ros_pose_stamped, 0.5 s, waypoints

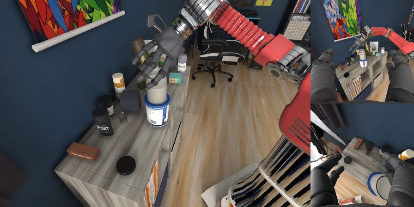R 597 -367 296, 69 -15 -71, -22 -98 0, 97, tips 19 -56 147, 18 57 147, -18 57 147, -18 -57 147. L 454 41 441, 9 -99 -7, -99 -8 -14, 126, tips 18 74 147, 18 -74 147, -18 -74 147, -18 74 147. Camera 749 51 535, -32 -70 -63, -90 43 -2
right_pose: {position: {x: 0.5970, y: -0.3675, z: 0.2962}, orientation: {x: 0.919, y: -0.103, z: 0.379, w: 0.041}}
right_gripper: {position: 0.0972}
right_thumb: {thumb_x: 0.0187, thumb_y: -0.0565, thumb_z: 0.1467}
right_index: {index_x: 0.0184, index_y: 0.0568, index_z: 0.1468}
right_middle: {middle_x: -0.0184, middle_y: 0.0571, middle_z: 0.1467}
right_ring: {ring_x: -0.0184, ring_y: -0.0568, ring_z: 0.1467}
left_pose: {position: {x: 0.4536, y: 0.0407, z: 0.4414}, orientation: {x: 0.504, y: -0.530, z: 0.535, w: 0.423}}
left_gripper: {position: 0.1261}
left_thumb: {thumb_x: 0.0184, thumb_y: 0.0740, thumb_z: 0.1466}
left_index: {index_x: 0.0184, index_y: -0.0741, index_z: 0.1465}
left_middle: {middle_x: -0.0184, middle_y: -0.0741, middle_z: 0.1465}
left_ring: {ring_x: -0.0184, ring_y: 0.0741, ring_z: 0.1465}

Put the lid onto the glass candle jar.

right_pose: {position: {x: 0.6950, y: -0.2876, z: 0.1540}, orientation: {x: 0.921, y: -0.042, z: 0.387, w: 0.015}}
right_gripper: {position: 0.0974}
right_thumb: {thumb_x: 0.0187, thumb_y: -0.0566, thumb_z: 0.1467}
right_index: {index_x: 0.0184, index_y: 0.0572, index_z: 0.1470}
right_middle: {middle_x: -0.0184, middle_y: 0.0574, middle_z: 0.1467}
right_ring: {ring_x: -0.0184, ring_y: -0.0569, ring_z: 0.1466}
left_pose: {position: {x: 0.4537, y: 0.0408, z: 0.4416}, orientation: {x: 0.504, y: -0.530, z: 0.535, w: 0.423}}
